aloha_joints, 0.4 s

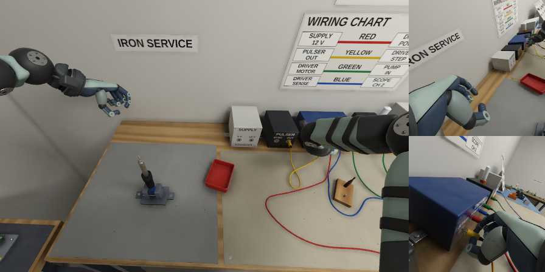R joints 122 26 14 88 51 16 64, 595 -447 35, 50 -6 -87, 3 -100 9, 2, tips 15 28 90, 17 47 92, 6 38 53, -9 36 47. L joints 155 31 3 88 -17 -48 -17, 540 231 260, -18 -39 -90, -90 43 0, 12, tips 14 -22 91, 14 -57 92, 5 -36 63, -8 -34 56. Torso joints 635. Base. Head 0 45. Camera 135 0 569, 70 0 -71, 0 -100 0
[2.709, 0.544, 0.061, 1.527, -0.302, -0.831, -0.304, 0.14, 0.014, -0.022, 0.091, 0.014, -0.057, 0.092, 0.005, -0.036, 0.063, -0.008, -0.034, 0.056, 2.125, 0.446, 0.252, 1.532, 0.892, 0.279, 1.110, 0.02, 0.015, 0.028, 0.090, 0.017, 0.047, 0.092, 0.006, 0.038, 0.053, -0.009, 0.036, 0.047, 0.635, 0.000, 0.000, 0.000, 0.000, 0.787]

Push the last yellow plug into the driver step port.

[2.706, 0.543, 0.063, 1.525, -0.302, -0.832, -0.303, 0.15, 0.014, -0.022, 0.091, 0.014, -0.057, 0.092, 0.005, -0.036, 0.062, -0.008, -0.034, 0.056, 2.032, 0.333, 0.303, 1.314, 1.058, 0.037, 1.154, 0.00, 0.019, 0.051, 0.075, 0.020, 0.027, 0.077, 0.006, 0.038, 0.053, -0.009, 0.036, 0.047, 0.635, 0.000, 0.000, 0.000, 0.001, 0.787]
